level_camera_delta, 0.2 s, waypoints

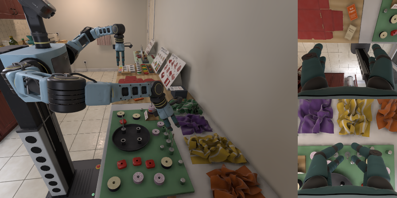R 128 436 544, 48 87 7, 13 0 -99, 18, tips 19 -17 131, 19 17 131, -19 17 131, -19 -17 131. L -203 274 1073, 0 100 0, 14 0 -99, 112, tips 19 66 131, 19 -66 131, -19 -66 131, -19 66 131. Base. Camera 1444, 1 48 88, 100 -2 0

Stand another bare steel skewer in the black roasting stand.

R501523500500500499501t500501500i500501500m500500500r500500500 L500500500500500500500 B500500500
